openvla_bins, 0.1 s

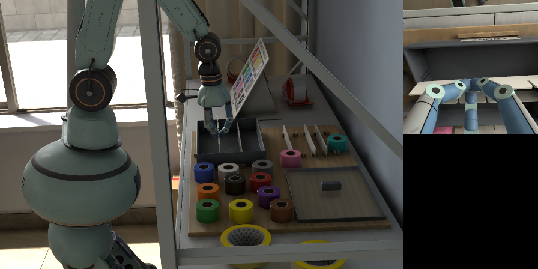R 45 -5 1699, 11 92 37, 54 -37 76, 0, tips 0 -7 146, 6 2 146, -8 5 147. Base. Camera 736, -5 -92 -39

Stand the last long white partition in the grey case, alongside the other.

128 129 128 127 128 128 19 128 128 128 128 128 128 128 128 128 128 128 128
